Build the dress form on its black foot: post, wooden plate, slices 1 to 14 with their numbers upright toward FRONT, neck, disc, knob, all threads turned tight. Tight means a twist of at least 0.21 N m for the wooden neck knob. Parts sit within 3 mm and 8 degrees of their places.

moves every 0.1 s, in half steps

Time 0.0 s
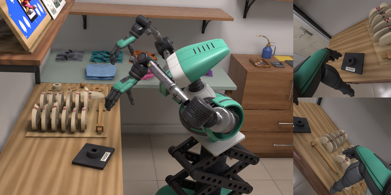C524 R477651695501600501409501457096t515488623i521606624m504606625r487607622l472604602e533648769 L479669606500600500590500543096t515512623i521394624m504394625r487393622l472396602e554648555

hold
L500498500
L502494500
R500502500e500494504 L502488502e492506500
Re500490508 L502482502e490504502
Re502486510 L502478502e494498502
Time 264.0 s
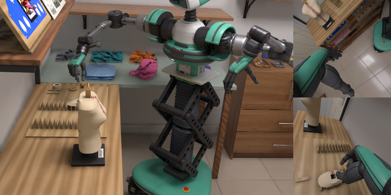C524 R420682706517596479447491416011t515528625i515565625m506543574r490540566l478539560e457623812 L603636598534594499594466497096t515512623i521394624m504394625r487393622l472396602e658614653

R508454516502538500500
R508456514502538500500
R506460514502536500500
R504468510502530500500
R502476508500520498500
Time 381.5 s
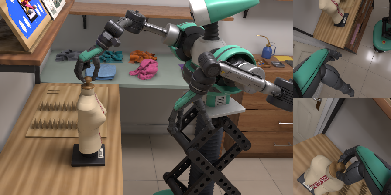C524 R447636591499600500403499475024t514528624i524567625m506568625r490541558l478541552e488596681 L542636503529594482581466452096t515512623i521394624m504394625r487393622l472396602e617613524

R500500500500604498500i498491498m499489496
R502500500500604500500r499501499
R504500500500584500500t503519494m500490496r499502499e537522404
R504500500500546498500t502518495
Rm500491497
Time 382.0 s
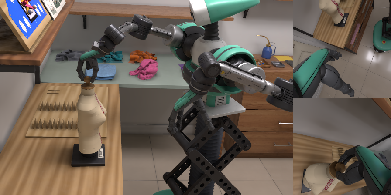C524 R447635590499600499411499546025t515528624i523567625m506567625r490543556l478542551e496597660 L542636502529594482581466452096t515512623i521394624m504394625r487393622l472396602e617613524

Ri499492498
R502500502502500500500
hold
hold
Rt503517495
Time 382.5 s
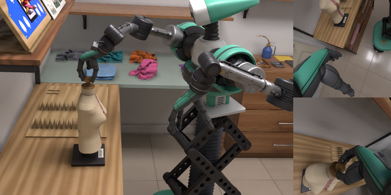C524 R447635591499600500411499546025t515528624i523567625m506568625r490543556l478542551e497597660 L542636503529594482581466452096t515512623i521394624m504394625r487393622l472396602e617613524

hold
Rt502513497i499494498m500493498
Rt500504499i500498499m500498499
Rt500499500i500501500m500501500
Rt500499500i500501500
Rt500498500i500502500m500502500
Rt500498500i500502500m500502500
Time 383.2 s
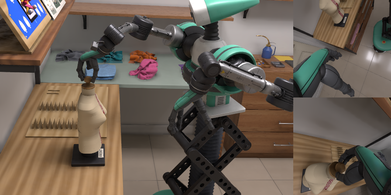C524 R447635591499600500411499546030t515525624i524569625m506570625r490543556l478542551e497597660 L542636503529594482581466452096t515512623i521394624m504394625r487393622l472396602e617613524

Rt500495500i500505500m500505500r500499501l500499501
Ri500503500m500504500r500499502
Ri500502500m500502500r500498506l501498505
Rr500499504l501499504
R500498500500494500500r500497504l501499506
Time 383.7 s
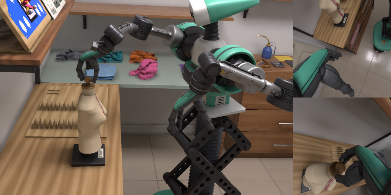C524 R447636591499600500411499546038t515521624i524573625m506574625r490541561l478540555e497597660 L542636503529594482581466452096t515512623i521394624m504394625r487393622l472396602e617613524

R500498500500460500500r500499505
R500498500500424500500l500499504
R498498504500402500500r500501503l500500502e455496605
R500498504500398500500
R500498502500396500500r500500501
